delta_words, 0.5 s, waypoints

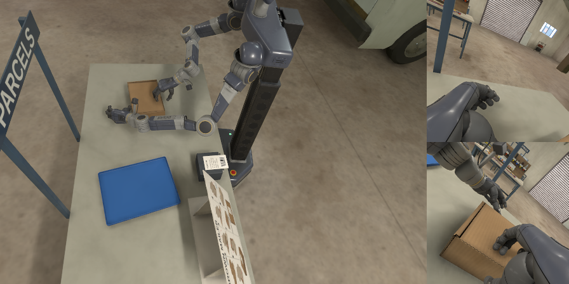R -129 1032 1016, -20 98 -6, -94 -21 -28, 44, tips 15 17 124, 24 77 125, 6 76 125, -10 40 66, -21 39 59. L -343 1048 934, -19 47 86, 98 0 22, 80, tips 16 1 125, 21 -94 125, 4 -94 125, -13 -95 122, -27 -95 107. Base. Camera 1117, 12 80 58, 99 -15 0

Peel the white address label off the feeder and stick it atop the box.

R left 8 up 47 away 56 tipaway 2 ccw 3 tipright 4 close 12t500507500i500493500m501494500r500500499l499500499 L left 6 up 41 near 23 tipnear 4 tipleft 9 close 27t499487500i500516500m500516500r500516500l500517502
